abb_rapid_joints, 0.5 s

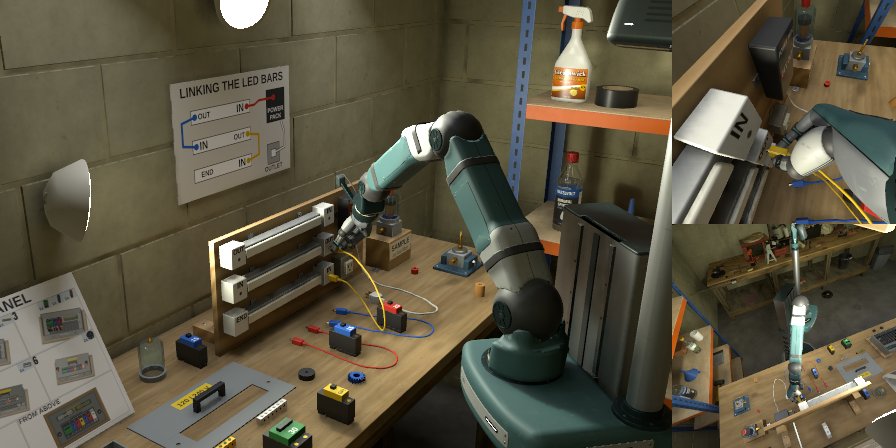R joints 75 37 88 23 81, 266 -645 159, 66 -18 -73, -66 -61 -45, 1, tips 11 38 123, 15 62 126, 7 45 63. Torso joints 640. Base. Camera 581 1018 822, -17 -93 -33, -98 18 0
MoveAbsJ [75.3,37.5,88.3,22.7,81.2], vmax, fine, tool0;
g_MoveTo 0.6;
Set_thumb [11.5,37.5,122.7];
Set_index [15.3,61.5,125.8];
Set_middle [6.8,44.7,62.6];
Set_torso [639.9];
Set_base [0.0,0.0,0.0];

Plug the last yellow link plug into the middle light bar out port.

MoveAbsJ [75.5,36.3,91.2,18.6,81.5], vmax, fine, tool0;
g_MoveTo 4.6;
Set_thumb [11.5,34.5,122.7];
Set_index [15.4,62.7,125.6];
Set_middle [6.7,44.8,63.4];
Set_base [0.2,0.0,0.1];
